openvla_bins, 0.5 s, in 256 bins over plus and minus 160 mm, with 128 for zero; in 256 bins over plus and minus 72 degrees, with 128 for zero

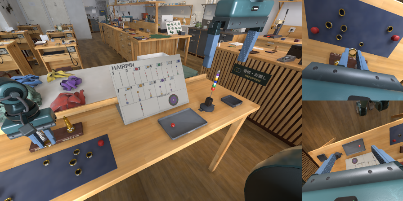R 195 -107 328, 0 81 59, -93 21 -29, 110. L -363 145 441, 0 81 58, -87 29 -40, 24. Base. Camera 476, 0 -81 -59

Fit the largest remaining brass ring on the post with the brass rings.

128 128 128 128 128 128 255 122 64 181 128 128 128 35 128 128 128
